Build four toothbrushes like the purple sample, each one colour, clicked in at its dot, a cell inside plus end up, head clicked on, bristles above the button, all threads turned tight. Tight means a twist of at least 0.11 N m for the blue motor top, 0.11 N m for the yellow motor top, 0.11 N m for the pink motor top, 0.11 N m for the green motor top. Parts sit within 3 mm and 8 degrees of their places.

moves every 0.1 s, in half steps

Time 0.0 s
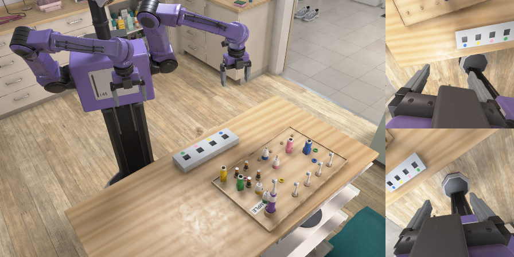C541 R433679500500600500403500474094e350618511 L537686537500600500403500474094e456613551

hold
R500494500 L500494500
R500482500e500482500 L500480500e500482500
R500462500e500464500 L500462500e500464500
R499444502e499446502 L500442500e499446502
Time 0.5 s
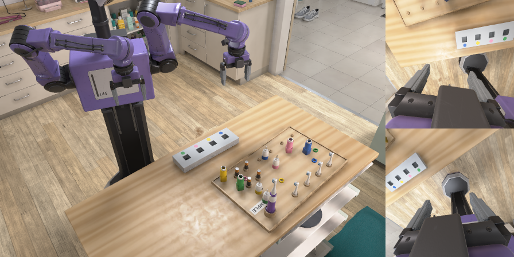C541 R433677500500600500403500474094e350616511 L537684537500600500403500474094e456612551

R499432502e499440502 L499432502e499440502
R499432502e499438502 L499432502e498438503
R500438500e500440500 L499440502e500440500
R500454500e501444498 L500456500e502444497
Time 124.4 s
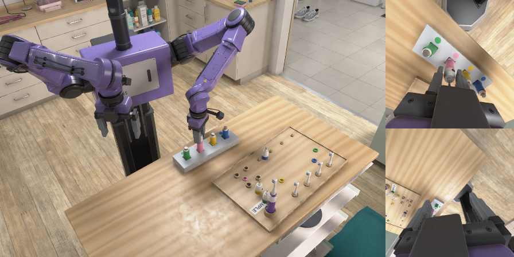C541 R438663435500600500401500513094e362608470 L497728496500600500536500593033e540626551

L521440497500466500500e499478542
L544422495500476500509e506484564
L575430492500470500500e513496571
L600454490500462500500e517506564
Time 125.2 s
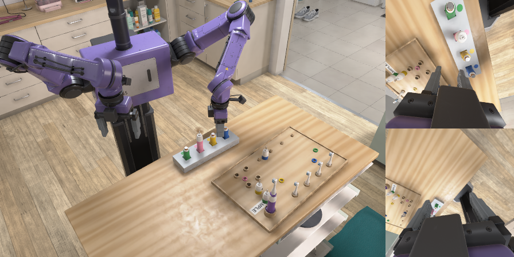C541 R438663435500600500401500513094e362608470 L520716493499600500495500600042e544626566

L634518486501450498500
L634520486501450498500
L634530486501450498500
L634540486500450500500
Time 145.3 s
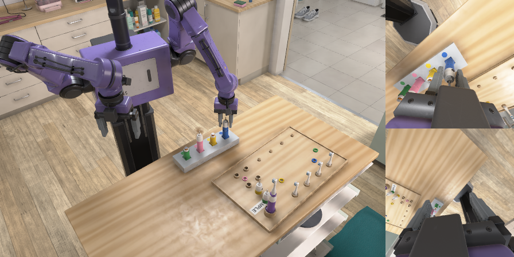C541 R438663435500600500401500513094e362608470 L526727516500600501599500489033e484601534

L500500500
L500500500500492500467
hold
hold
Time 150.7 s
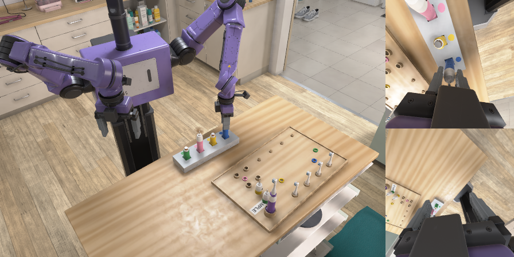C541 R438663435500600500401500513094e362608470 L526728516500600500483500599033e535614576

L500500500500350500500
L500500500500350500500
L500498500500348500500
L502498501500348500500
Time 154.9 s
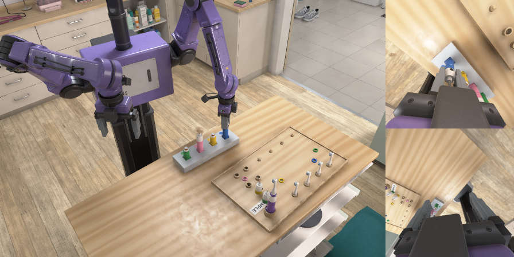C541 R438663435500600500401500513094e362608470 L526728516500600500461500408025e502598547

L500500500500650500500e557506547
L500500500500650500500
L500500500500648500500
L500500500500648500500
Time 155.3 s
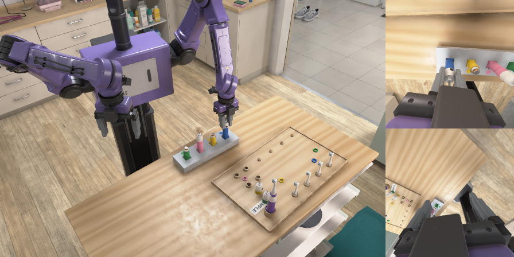C541 R438663435500600500401500513094e362608470 L526728516500600500407500462025e511599554

L500500500500648500500
L500500500500648500500
L500500500500648500500e567532558
L499500502500648500500
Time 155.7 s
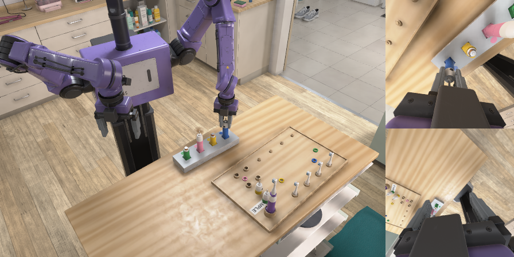C541 R438663435500600500401500513094e362608470 L526728516500600500408500539025e520603562

L500500500500648500500
L500500500500648500500e567550561
L500500500500648500500
L500500500500648500500
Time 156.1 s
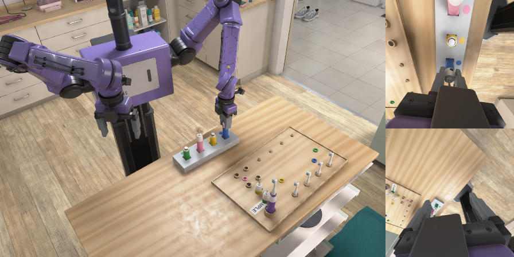C541 R438663435500600500401500513094e362608470 L526728516500600500462500592025e530610571

L500500500500650500500e556562556
L500500500500650500500
L500500500500650500500
L500500500500648500500e544566546
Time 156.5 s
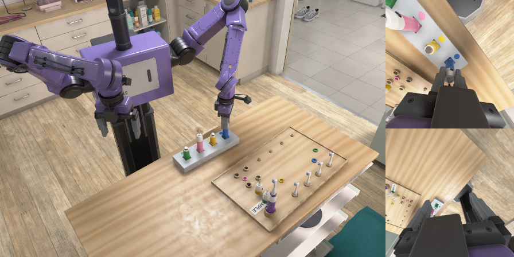C541 R438663435500600500401500513094e362608470 L526728516500600501538499592025e538619579

L500500500500648500500
L500500500500644500500
L500500500500618500500e527554532
L500500500500584500500
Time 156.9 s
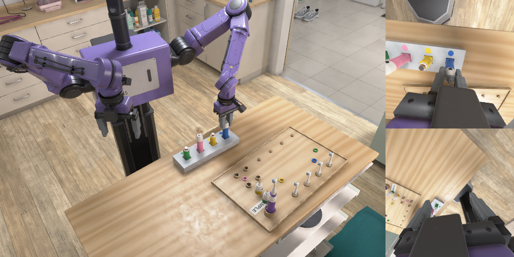C541 R438663435500600500401500513094e362608470 L526728516500600500589500546026e544628584

L499500502499550502500
L499500502
hold
L500500500500506500500
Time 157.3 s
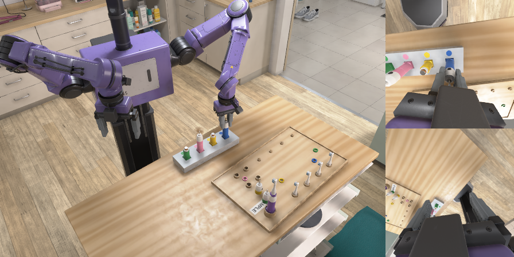C541 R438663435500600500401500513094e362608470 L526728516500600500594500533025e545631586

hold
hold
L500500500500502500510
L500500500500502500508
hold
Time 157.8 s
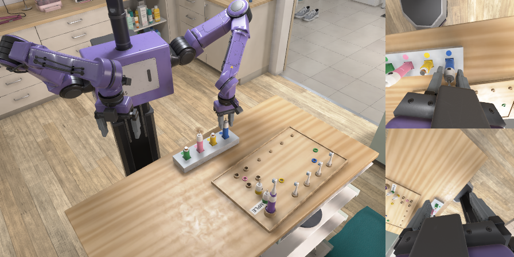C541 R438663435500600500401500513094e362608470 L526728516500600500595500532033e545631586

hold
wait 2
L500486500
L499470497e494496513
L505442484500496500500e503516521
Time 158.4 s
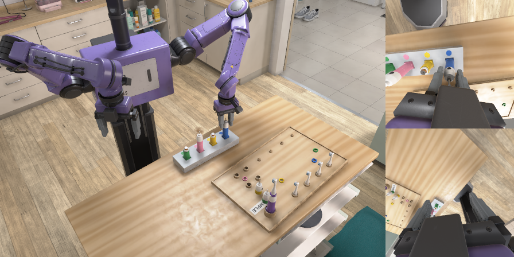C541 R438663435500600500401500513094e362608470 L526727516500600500595500532033e545631587

L511424464500490500509e503508509
L526426436500480500500e501488469
L535444411500472500500e495462425
L541468388500466500500e492454392
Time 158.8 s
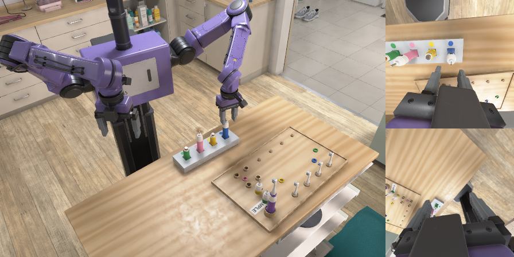C541 R438663435500600500401500513094e362608470 L529716509500600500592500539042e545630585

L541488376500462500500e491460376
L542502372500462500500
L543508373498462499500
L543510373497462501500
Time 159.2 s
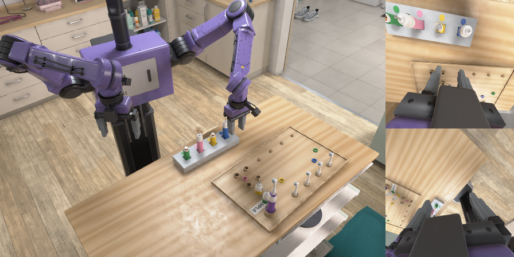C541 R438663435500600500401500513094e362608470 L535715490500600501583499556042e543624565

L544510371497462501500
L544510371497460501500
L545512369498460499500
L546524372497460498500
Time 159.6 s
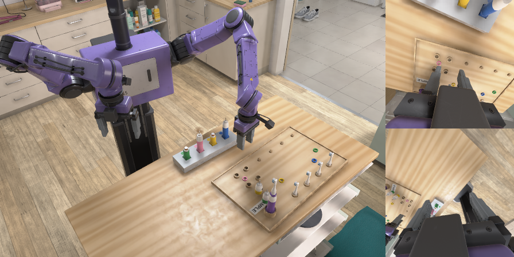C541 R438663435500600500401500513094e362608470 L542716471499600501569499572042e539626546

L546540372497462498500
L547558375497462498500
L545568381498464499500
L536560402498470499500
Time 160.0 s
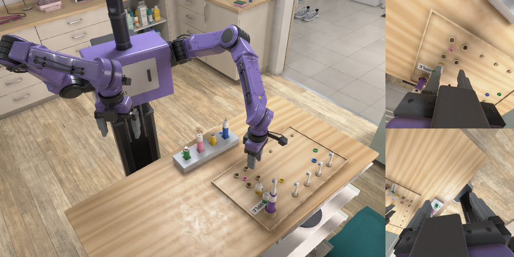C541 R438663435500600500401500513094e362608470 L548723452499600501554499584042e533637528

L527544427498478499500
L517528456497486498500
L510520478
L506514492
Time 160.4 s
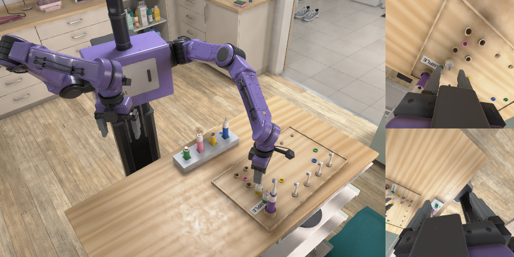C541 R438663435500600500401500513094e362608470 L551729442499600501545500589042e529647519

hold
hold
hold
hold
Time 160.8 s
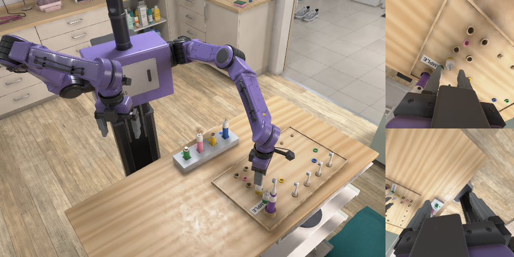C541 R438663435500600500401500513094e362608470 L551731442500600500545500589042e529648518

hold
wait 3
L501508503
L501518503
L501536503
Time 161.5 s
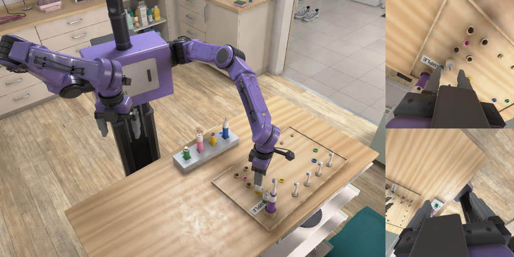C541 R438663435500600500401500513094e362608470 L551731442500600500545500589042e529648518

L500550500
L500562500
L500566500
L500556500
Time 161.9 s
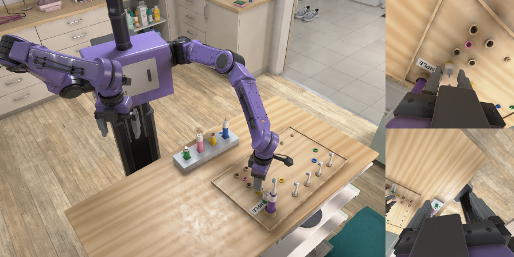C541 R438663435500600500401500513094e362608470 L552739442500600500545500589042e529653517

L500542500
hold
L500510500
hold
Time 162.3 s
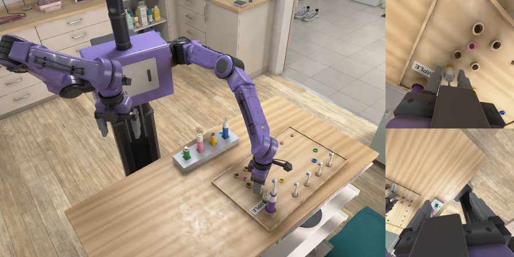C541 R438663435500600500401500513094e362608470 L552745442500600500545500589042e528656516

L499502502500500500460
L500500500500500500460
L500500500500500500472
hold
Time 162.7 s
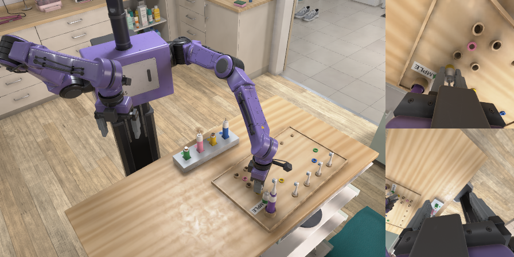C541 R438663435500600500401500513094e362608470 L552745442500600500545500589025e528656516

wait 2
L499482502
L497464505500498500500
L486444522500490500500
L470438545500480500500e524414547
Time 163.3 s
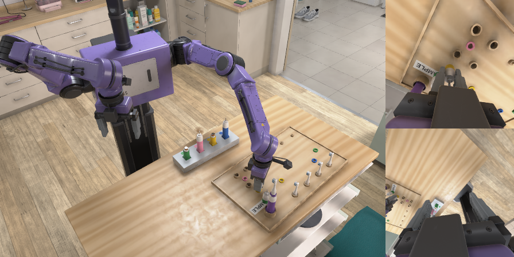C541 R438663435500600500401500513094e362608470 L551741443500600500544500590025e529653517

L450440575500466500500
L437446600502456501500
L427452615502450501500
L422456621502448501500
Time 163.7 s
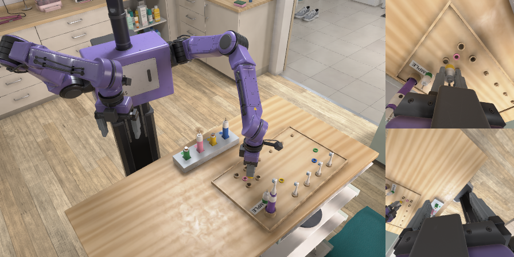C541 R438663435500600500401500513094e362608470 L543733455501600499526501597025e532635527

L421456623502448501500
L421456623503446502500
L421456623503446502500
L421458623503446502500
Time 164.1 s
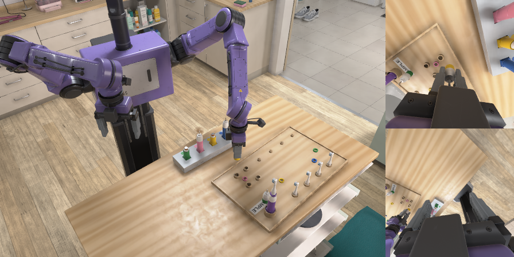C541 R438663435500600500401500513094e362608470 L532726473501600499498501600025e529619539

L421458623502446501500
L421458623502446501500
L421466623502446501500
L425478618502448501500
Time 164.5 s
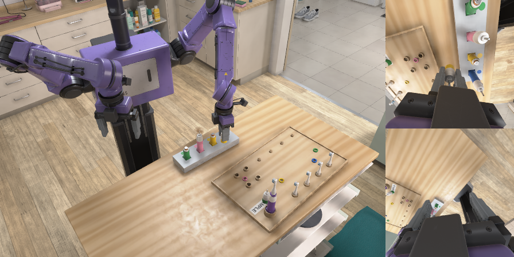C541 R438663435500600500401500513094e362608470 L520720491500600499471501596025e520605552

L437498600502456501500
L453514575502460501500
L472518546502442501500
L486512522502416501500
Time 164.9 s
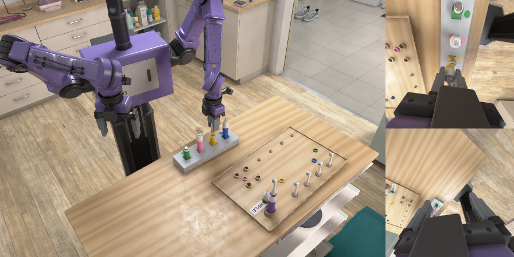C541 R437663435500600500401500513094e362608470 L512720505500600500449501586025e512599557

L494506508502392501500
L499500502500378500500
L499500502500374500500
L500498500500374500500
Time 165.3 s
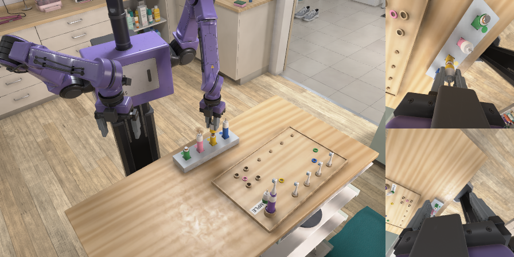C541 R438663435500600500401500513094e362608470 L511721506500600500410500543025e502597553

L500500500500374500500
L501500498499374502500
L501500498500374500500
L500500500500380500500
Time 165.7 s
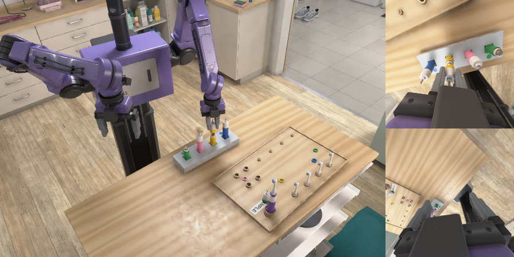C541 R438663435500600500401500513094e362608470 L511721506500600500402500478025e493596549

L500506500500410500500
L500512500
hold
L502508501
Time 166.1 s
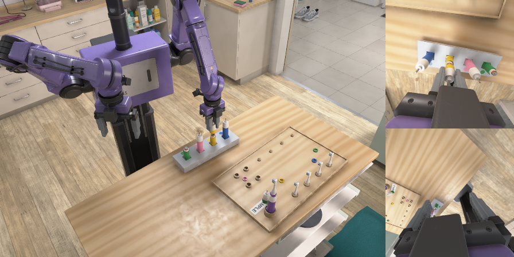C541 R437663435500600500401500513094e362608470 L511722506500600500418500443025e489596545

hold
hold
hold
hold
hold
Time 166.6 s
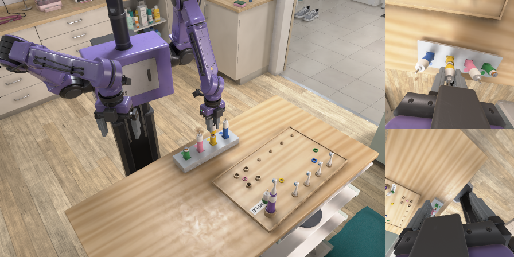C541 R438663435500600500401500513094e362608470 L511722506500600500418500442025e489597545

L500500500500498500500
hold
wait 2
L500502500500502500500
L500504500
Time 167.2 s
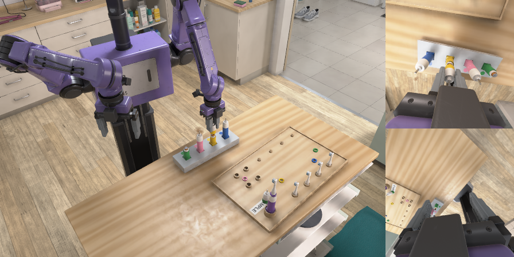C541 R438663435500600500401500513094e362608470 L511722506500600500419500441025e489597545

L500506500
L500510500500502500500
L500516500
L500520500
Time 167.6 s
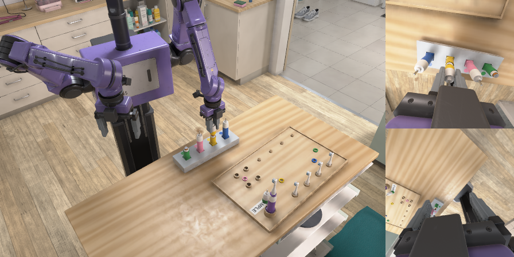C541 R438663435500600500401500513094e362608470 L511724506500600500418500442025e490597544

L500520500
L500518500
hold
hold
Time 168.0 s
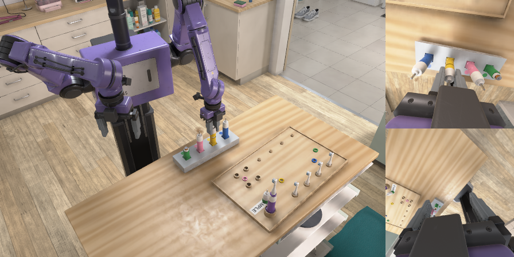C541 R438663435500600500401500513094e362608470 L511726506500600500418500443025e491598542

hold
hold
hold
L500504500500544500500
L500504500500588500500
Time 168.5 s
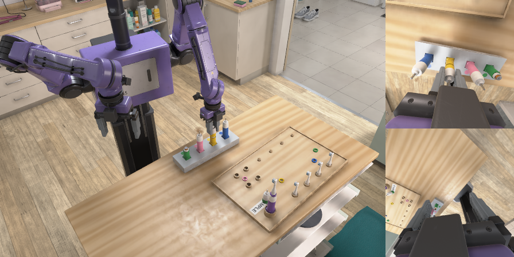C541 R437663435500600500401500513094e362608470 L511726506500600500417500445025e491598542

L500504500500626500500
L500504500500642500500
L500504500500648500500
L500504500500652500500
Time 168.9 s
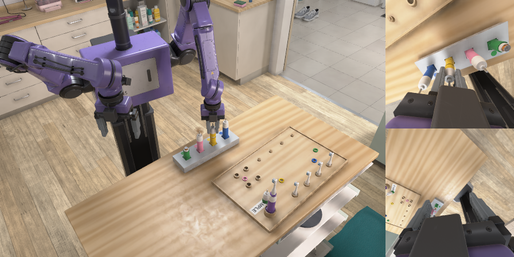C541 R437663435500600500401500513094e362608470 L511726506500600500400500509025e499598545

L500504500500652500500
L500504500500652500500
L500504500500652500500
L500504500500652500500
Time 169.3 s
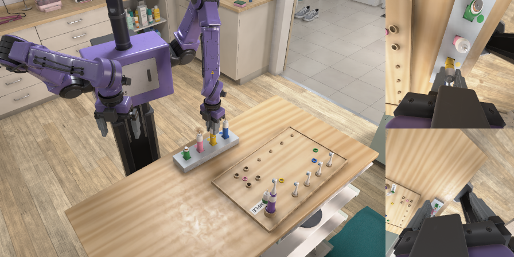C541 R437663435500600500401500513094e362608470 L511727506500600500436500577025e509600550

L500504500500652500500
L500504500500652500500
L500504500500652500500e588546544
L500504500500652500500
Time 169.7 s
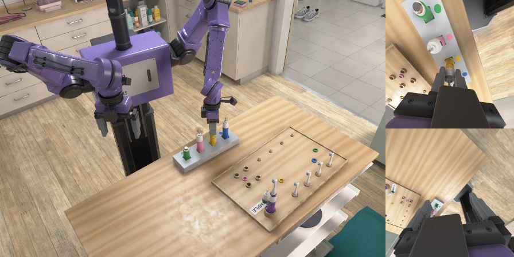C541 R438663435500600500401500513094e362608470 L511727506501600500510500600025e521605556

L500504500502652501500
L500504500502646501500
L500504500502618501500
L500504500502586501510
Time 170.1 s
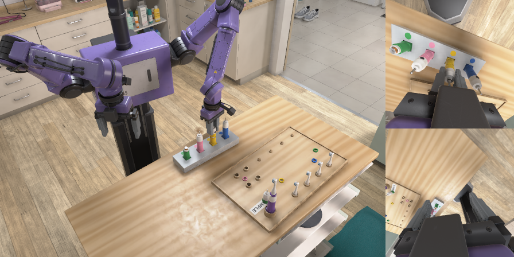C541 R438663435500600500401500513094e362608470 L511727506501600500575500566025e532612562

L500504500500550500508
hold
hold
L500500500500496500500
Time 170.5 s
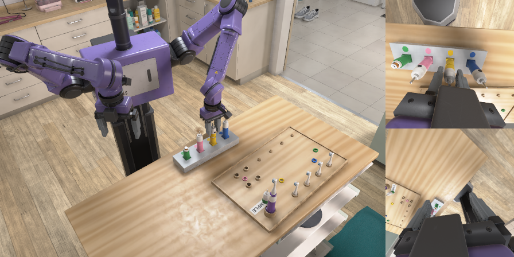C541 R438663435500600500401500513094e362608470 L512727506500600500588500548033e535615563

L499500502500456500500
L500500500500414500500
L500500500500378500500
L498498499500360500500
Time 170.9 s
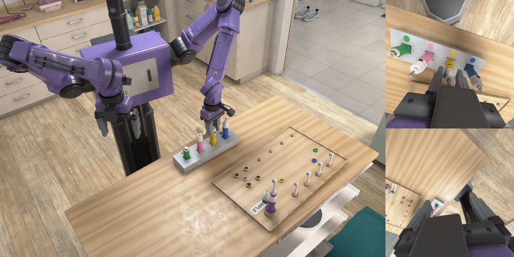C541 R438663435500600500401500513094e362608470 L511727506500600500568500574033e531611560

L500498500500354500500
L500498500500352500500
L502500501500352500500e430464464
L500500500500352500500
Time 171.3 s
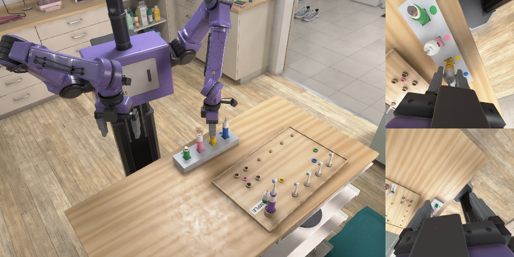C541 R438663435500600500401500513094e362608470 L511727506500600500497500600033e519604554

L501500498500350500500
L501498498500350500500
L501498498498352499500
L500498500498352499500
